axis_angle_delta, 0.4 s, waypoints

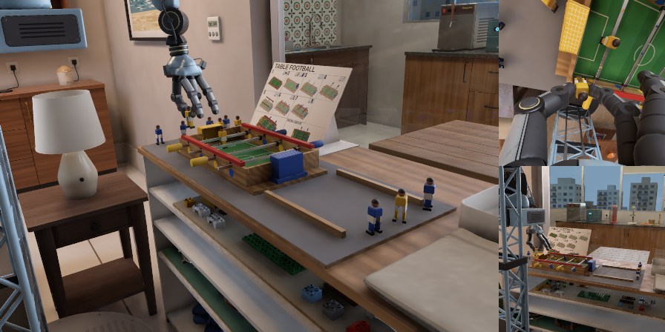R 515 184 159, 3 -10 -99, 28 -95 11, 15, tips 0 -21 175, 30 97 175, 0 17 178, -30 95 176. Base. Camera 53 -1098 420, 44 84 -32, 88 -48 -6

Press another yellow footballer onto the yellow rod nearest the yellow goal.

position: 2.9 -4.8 -2.0; rotation: -0.05 -0.03 -1.00 12.5; gripper: 0.0; thumb: 0.0 1.9 -0.8; index: 0.0 -0.3 0.1; middle: 0.0 -2.8 -1.3; ring: 0.0 0.0 0.0
base: 0.0 0.0 0.0
